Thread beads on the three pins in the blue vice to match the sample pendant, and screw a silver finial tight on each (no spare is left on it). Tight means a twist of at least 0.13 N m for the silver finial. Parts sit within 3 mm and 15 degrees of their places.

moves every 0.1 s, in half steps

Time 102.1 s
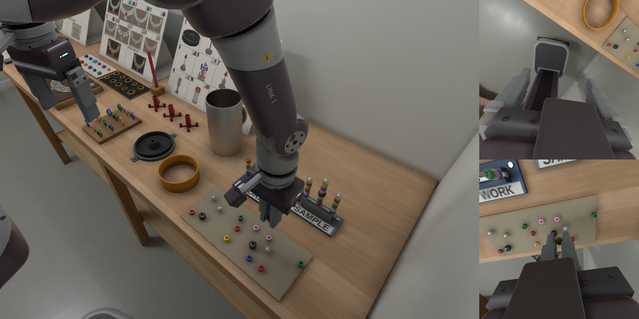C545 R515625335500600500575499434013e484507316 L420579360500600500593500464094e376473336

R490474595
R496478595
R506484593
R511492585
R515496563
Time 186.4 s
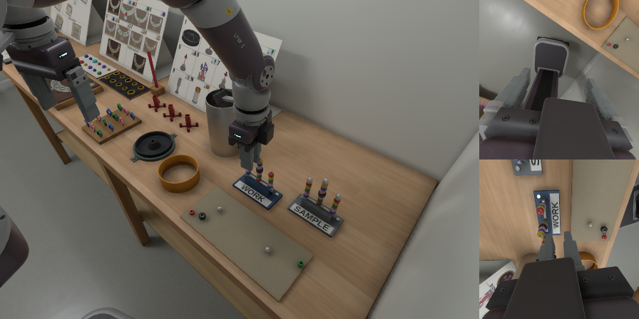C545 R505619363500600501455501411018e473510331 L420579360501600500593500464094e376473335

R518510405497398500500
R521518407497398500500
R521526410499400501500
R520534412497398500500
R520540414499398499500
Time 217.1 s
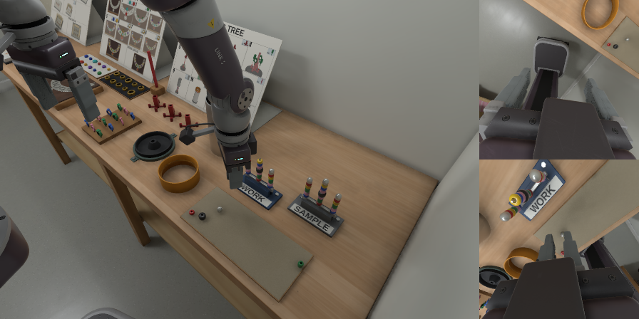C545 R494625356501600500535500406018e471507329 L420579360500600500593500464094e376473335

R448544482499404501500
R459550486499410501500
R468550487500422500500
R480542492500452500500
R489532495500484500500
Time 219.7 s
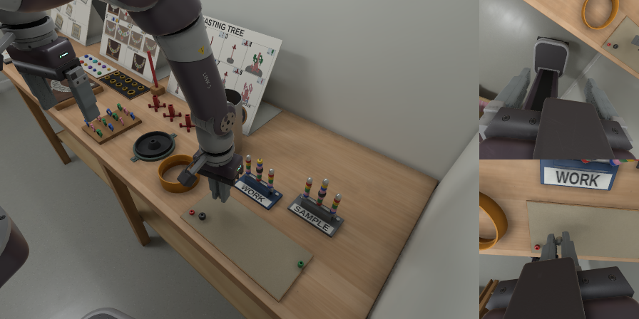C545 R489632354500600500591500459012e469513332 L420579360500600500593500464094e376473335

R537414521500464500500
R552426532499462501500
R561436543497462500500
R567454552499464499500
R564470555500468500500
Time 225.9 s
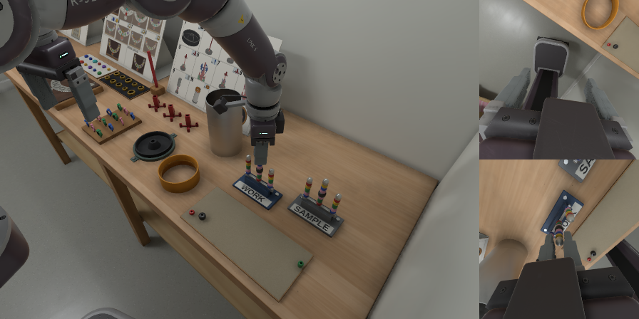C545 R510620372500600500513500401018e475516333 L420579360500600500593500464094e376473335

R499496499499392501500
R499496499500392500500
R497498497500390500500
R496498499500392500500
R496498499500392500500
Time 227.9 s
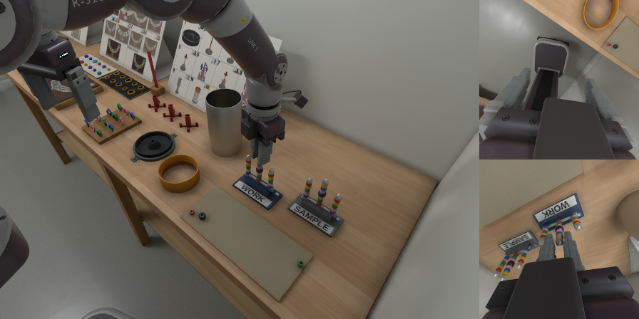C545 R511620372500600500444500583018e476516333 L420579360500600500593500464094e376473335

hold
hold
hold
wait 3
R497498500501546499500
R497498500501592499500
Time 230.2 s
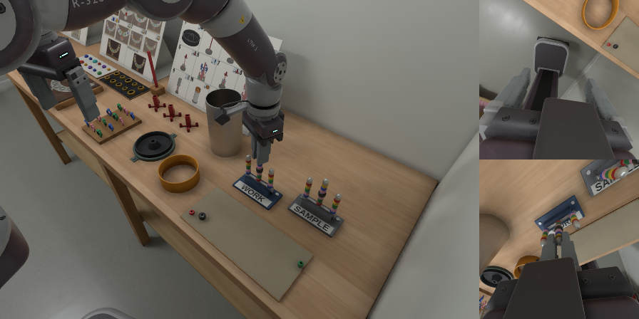C545 R511620372500600499536499407012e475516333 L420579360500600500593500464094e376473335

R497498500501608499500
R497498500501608499500
R497498500501608499500
R497498500501608499500
R499498499503608500500
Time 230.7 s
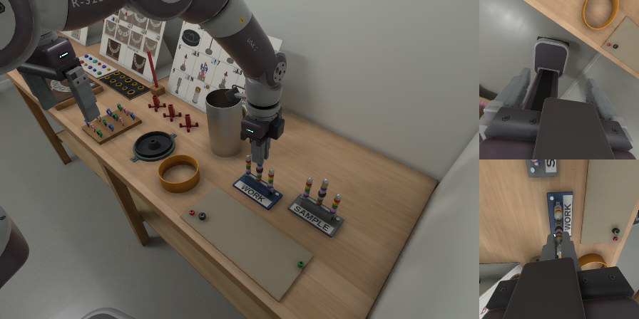C545 R511620372500600499438500422012e475516333 L420579360500600500593500464094e376473335

R499498499503608500500
R499498499501610499500
R497498500500608500500
R497498500500606500500
R497498500501608499500
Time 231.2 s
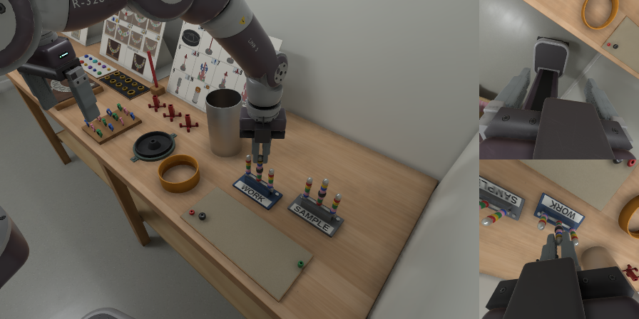C545 R511620372499600500401499514012e476517333 L421579360500600500593500464094e376473335

R497498500500602497507
R499498499499562499500
R499498499500522500500
hold
hold
R496496499
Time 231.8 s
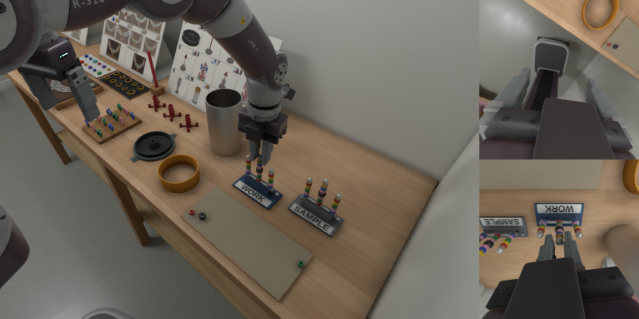C545 R511621372500600500414500551019e476517333 L421579360500600500593500464094e376473335

hold
hold
hold
R499498499500454500500
R497498497500406500500
R497496497500390500500
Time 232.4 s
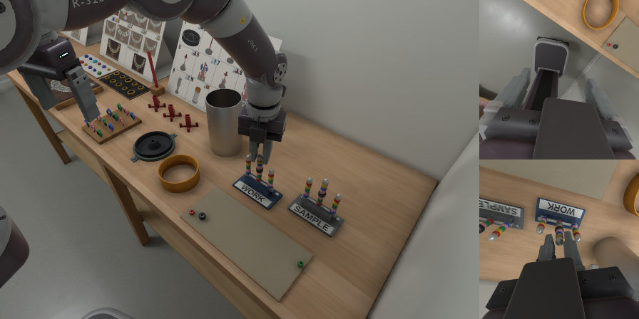C545 R511621372500600500402500518019e475516333 L421579360500600500593500464094e376473335

R497496500500390500500
R497496500500390500500
R497498497500392500500
R497498497500392500500
R499496499500392500500
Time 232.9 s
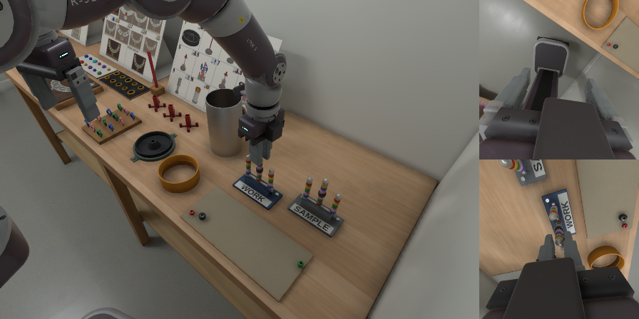C545 R510620372500600500435500424019e475516333 L420579360500600500593500464094e376473335

R499496499499392501500
R499498499499392501500
R497498500500390500500
R496498499500390500500
R496498499500392500500
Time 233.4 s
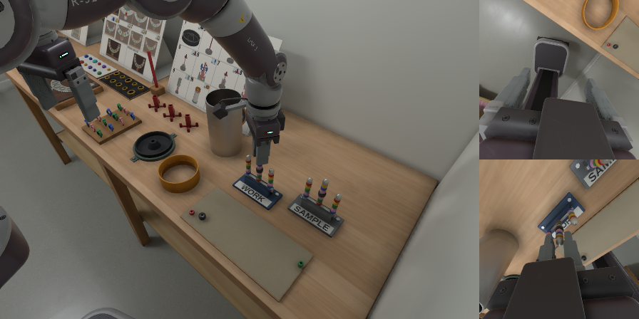C545 R511620372500600500523500403019e475516333 L421579360500600500593500464094e376473335

R499498499500392500500
R499496499500392500500
R497496497500392500500
R497498497500392500500
R497498500499392499500
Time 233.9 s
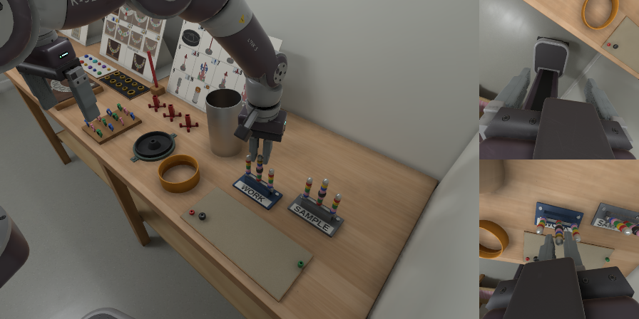C545 R511620371500600501598500480019e476516333 L420579360500600500593500464094e376473335

R497498500499392499500
R496498499499392501500
R497498497500390500500
R499496499500392500500
R499496499500392500500
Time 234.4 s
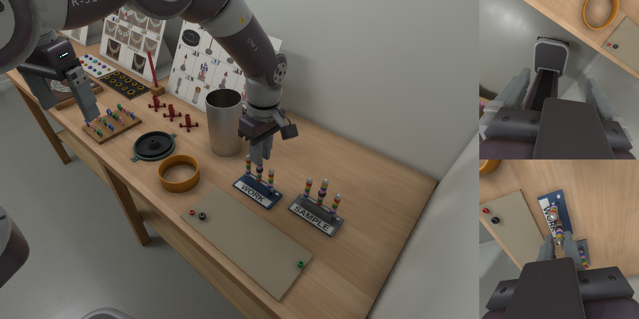C545 R511620372500600500566500575019e475516333 L420579360500600500593500464094e376473335

R497498500500392500500
R496498499500392500500
R497498497500392500500
R499498499500392500500
R499498499500400500500
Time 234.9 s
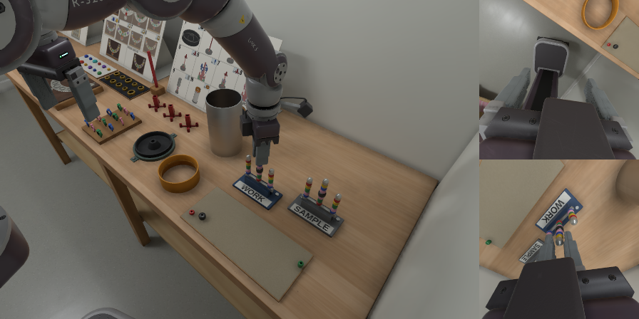C545 R511620372500600500469500595019e476516333 L420579360501600500593500464094e376473335

R497496500500438500500
R496496499500480500500
hold
R499498499501500499490
R499498499
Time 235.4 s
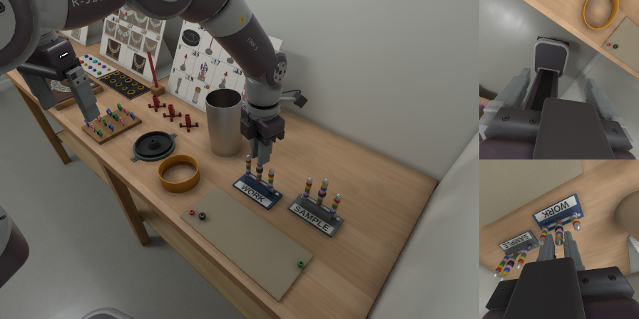C545 R511620372500600500444500583017e475516333 L420579360500600500593500464094e376473335

hold
hold
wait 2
R496498499500546500500
R496498499500592500500
R496498499500608500500
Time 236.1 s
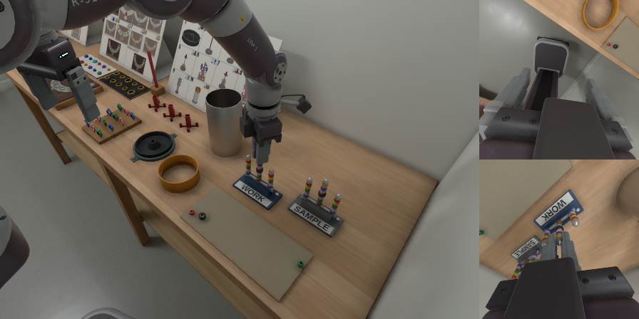C545 R511620372500600500475500597012e475516333 L421579360500600500593500464094e376473335

R496498499500610500500
R497498500500608500500
R497498500500608500500
R497498500501608499500
R497498500501610499500
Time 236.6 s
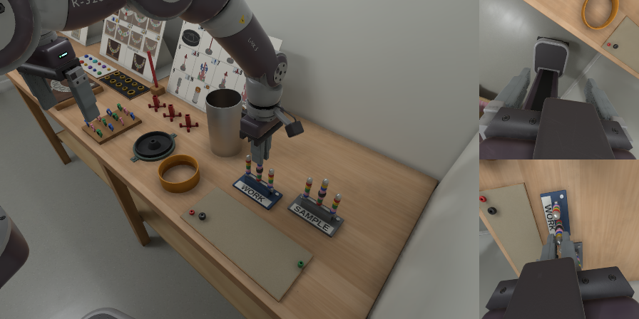C545 R511620371500600500571500571012e475516333 L420579360501600500593500464094e376473335

R497498500500610500500
R497498500500608500500
R497498500501608499500
R497498500501608499500
R497498500500608500500
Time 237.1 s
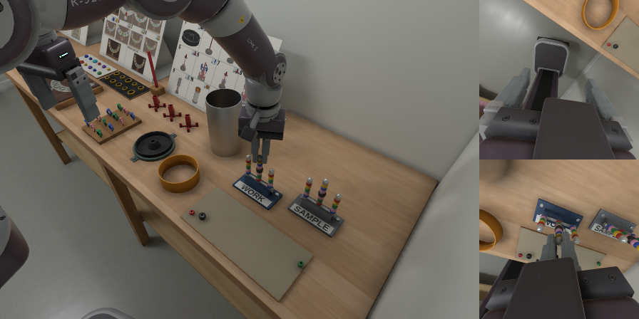C545 R511620371500600500599500485012e475516333 L420579360500600500593500464094e376473335

R497498500500610500500
R497498500501610499500
R497498500501610499500
R497498500501610499500
R497498500501608499500
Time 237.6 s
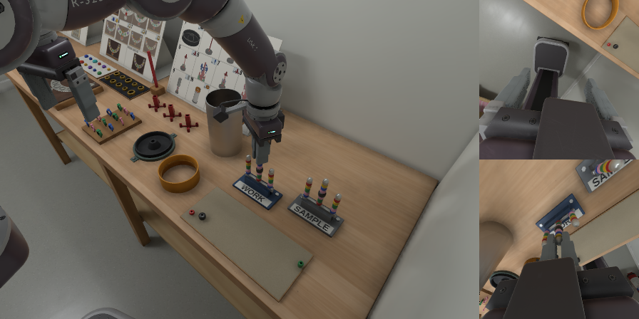C545 R510620371500600499526499403012e475516333 L420579360500600500593500464094e376473335

R499498499501606499500
R499498499503608500500
R499498499503608500500
R499498499500608500500
R499498499500610500500
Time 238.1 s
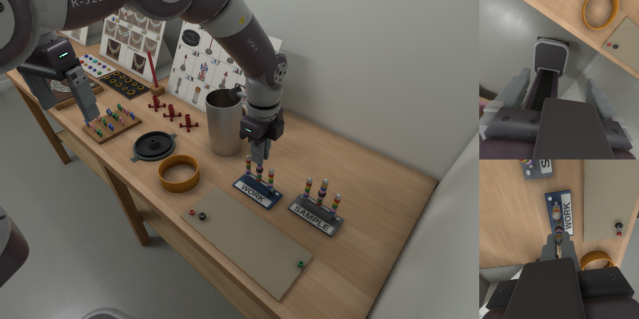C545 R510620372500600500430500428012e476516333 L420579360501600500593500464094e376473335

R499498499501610499500
R499498499500608497500
R499498499500608497500
R499498499501608499500
R499498499501600499507
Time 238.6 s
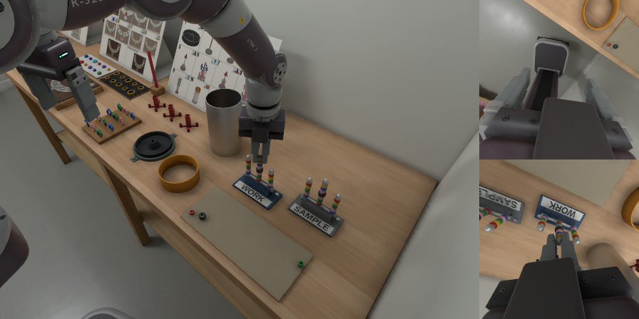C545 R511620372500600500403500524012e475516333 L420579360501600500593500464094e376473335

R499498499500562500500
R496498499500522500500
R496496499
hold
hold
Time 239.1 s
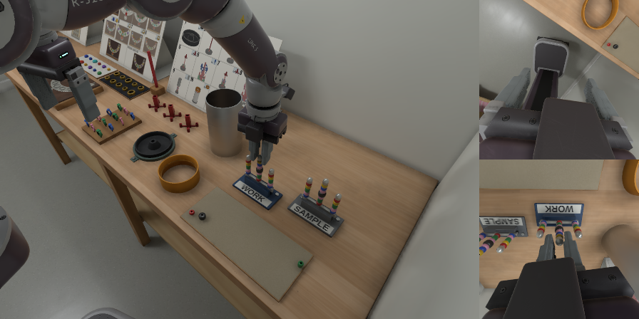C545 R511620372500600500413500550019e475516333 L420579360500600500593500464094e376473335

hold
R499498499500454500500
R499498499500408500500
R497498500500392500500
R496496499500392500500
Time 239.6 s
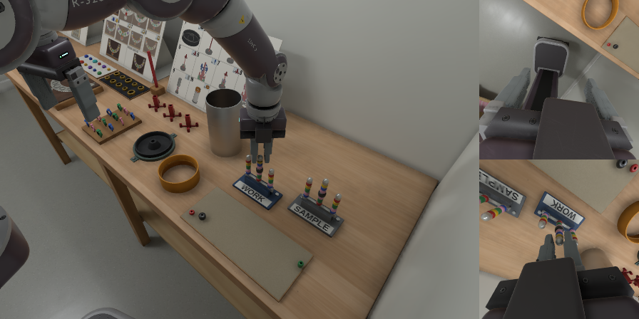C545 R511620372500600500401500487019e475516333 L421579360500600500593500464094e376473335

R497496497500392500500
R499498499500390500500
R499498499500392500500
R497496500500392500500
R496496499499390501500
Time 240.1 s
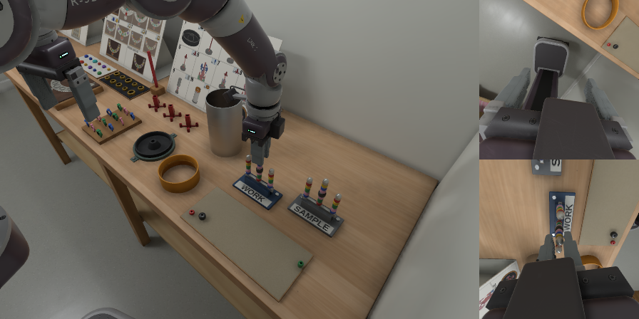C545 R511620372500600500462500407019e475516333 L421579360500600500593500464094e376473335

R497498497499392501500
R499498499500392500500
R499498499500392500500
R496498499500394500500
R496498499500392500500
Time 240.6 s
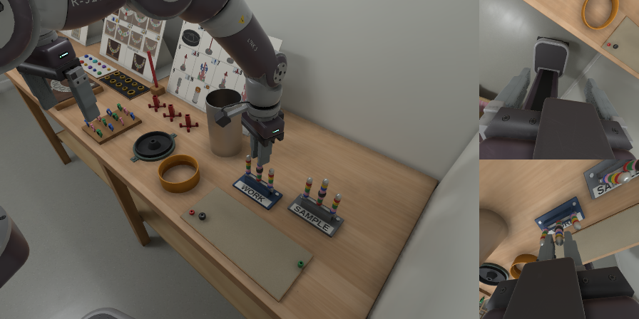C545 R510620372500600500560500420019e475516333 L420579360500600500593500464094e376473335

R499496499500390500500
R499496499500392500500
R497498500500392500500
R496498499499390499500
R497498497499392499500
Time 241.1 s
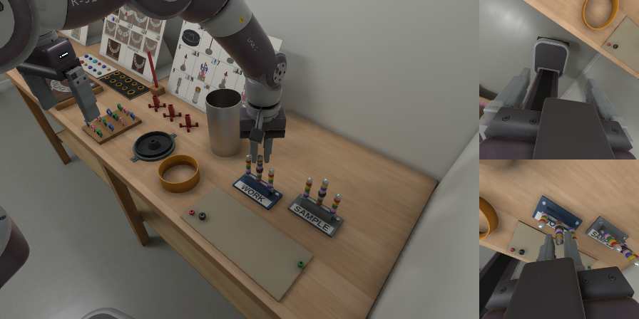C545 R510620372500600500599500512019e475516333 L421579360500600500593500464094e376473335

R499498499500392500500
R499498499500392500500
R497496497500394500500
R496496499500392500500
R497498500500392500500
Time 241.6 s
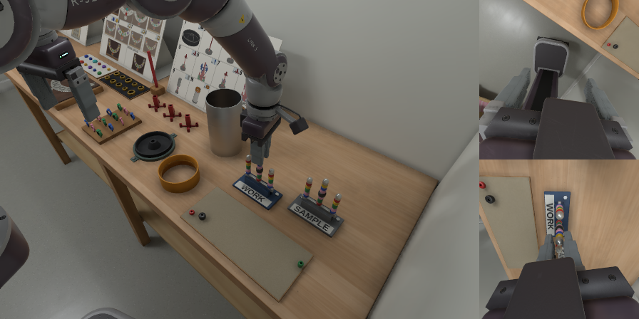C545 R510620372500600500540500592019e475516333 L420579360500600500593500464094e376473335

R497498500500392500500
R499498499500392500500
R499498499500392500500
R497496497500398500500
R496496499500438500500
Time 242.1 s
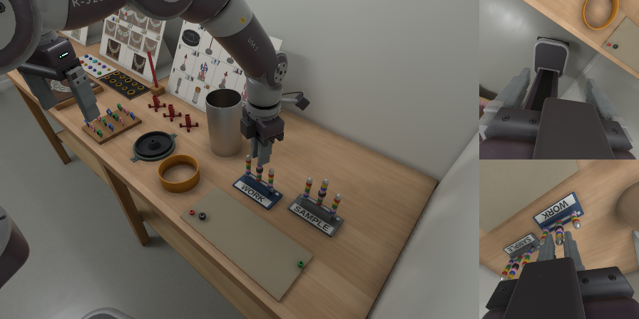C545 R511620372500600500447500585019e476516333 L420579360500600500593500464094e376473335

hold
hold
R499498499501500499481
hold
hold
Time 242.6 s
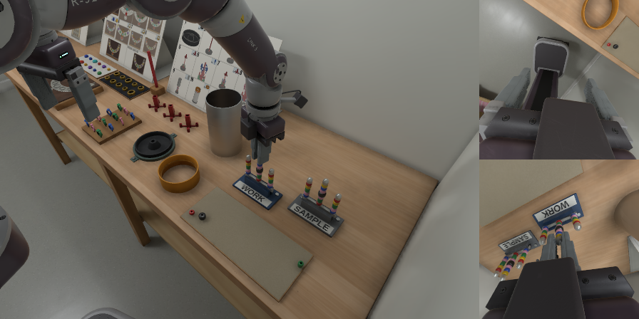C545 R511620372500600500444500583011e475516333 L420579360500600500593500464094e376473335

hold
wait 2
R496498499500546500500
R496498499500592500500
R496498499500608500500
R497498500500610500500
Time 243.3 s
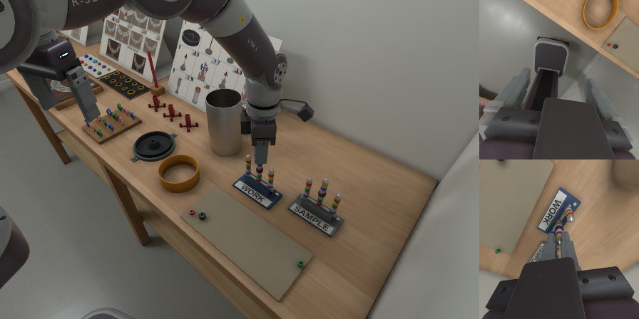C545 R511620372500600500507500600011e475516333 L421579360500600500593500464094e376473335

R497498500500608500500
R497498500500608500500
R497498500500608500500
R497498500500608500500
R497498500500608500500
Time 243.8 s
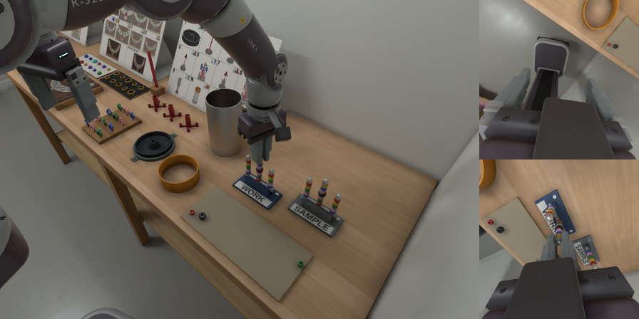C545 R511620371500600500584500554011e476516333 L420579360500600500593500464094e376473335

R497498500500610500500
R497498500500610500500
R497498500501610499500
R497498500501608499500
R497498500500608500500
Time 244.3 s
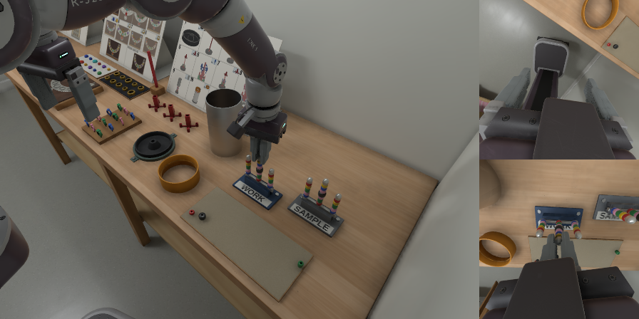C545 R511620371500600500583500445011e475516333 L420579360500600500593500464094e376473335

R497498500500608500500
R497498500500608500500
R497498500501608499500
R499498499501608499500
R499498499501608499500
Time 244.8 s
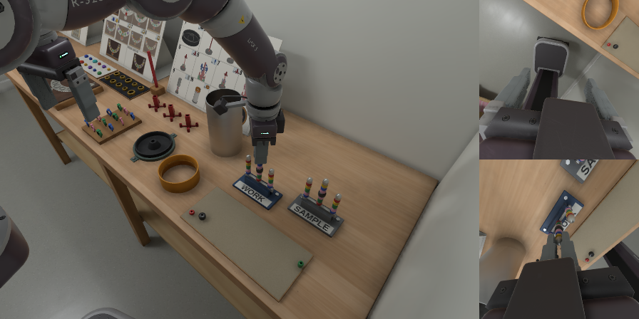C545 R510620372500600500495500400011e475516333 L420579360501600500593500464094e376473335

R499498499500610500500
R499498499500610500500
R499498499501608499500
R499498499501608499500
R499498499500608497500
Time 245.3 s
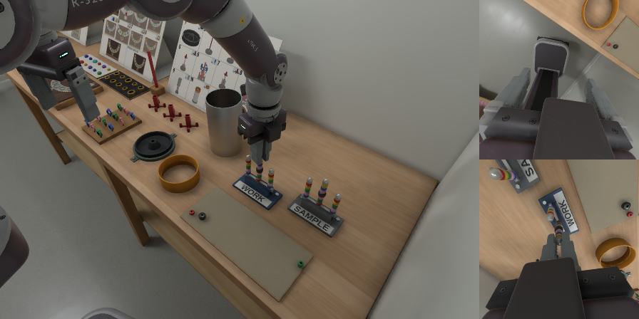C545 R511620372500600500411500454011e476516333 L420579360501600500593500464094e376473335

R497498500499608499500
R497498500500604500500
R499498499500486500500
hold
hold
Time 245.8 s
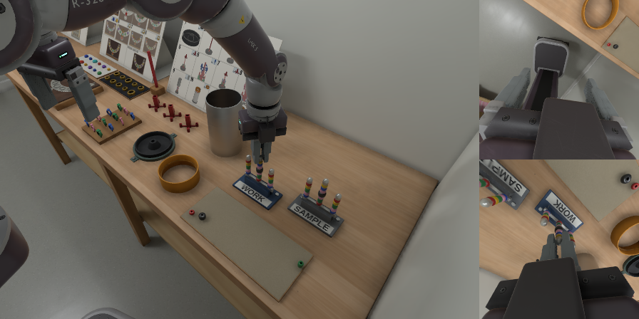C545 R511620372500600499403500478011e476517333 L420579360501600500593500464094e376473335

hold
hold
R499498499500500500510
R499498499500500500507
R497496497500498500500
R496490499501488499500
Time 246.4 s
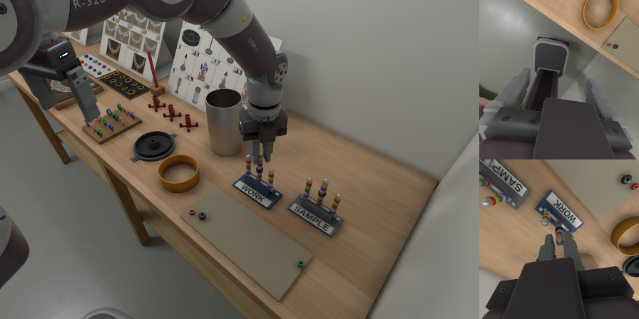C545 R511620371500600499403499477018e476516333 L421579360500600500593500464094e376473335

R496484499501476499500
R496470499500452500500
R497456497499430501500
R493448493499416501500
R485448486500408500540
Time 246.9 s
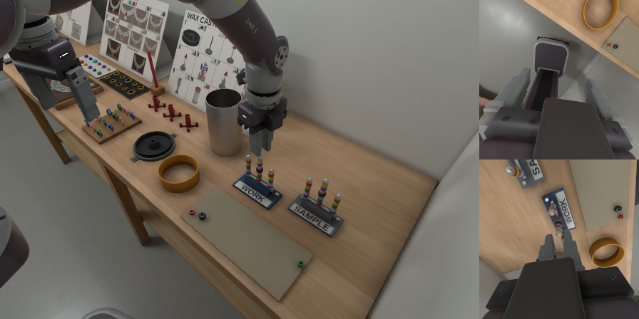C545 R510612371500600500427500431018e474509331 L420579360500600500593500464094e376473335

R478454477500406500540
R472458468499406501540
R468464464499406501500
R463472460499406501500
R462478459499406501500
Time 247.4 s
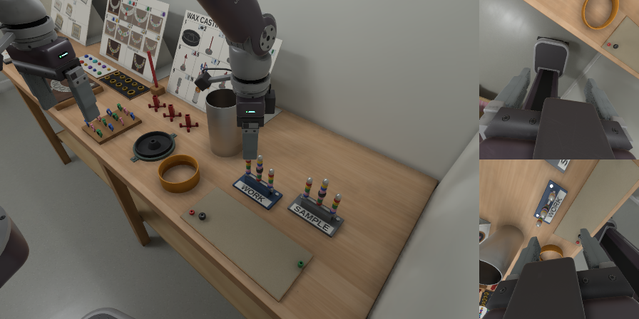C545 R503602363500600500509500400070e468496325 L420579360500600500593500464094e376473335

R462482459497404500500
R463486460497412500500
R465486462499420501500
R469490466499448501500
R475494474499480501500
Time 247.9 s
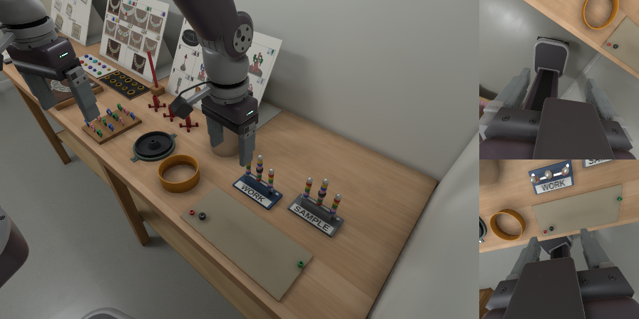C545 R494598353501600500575500433070e463488319 L420579360500600500593500464094e376473335

R484496485
hold
hold
R499498499
hold
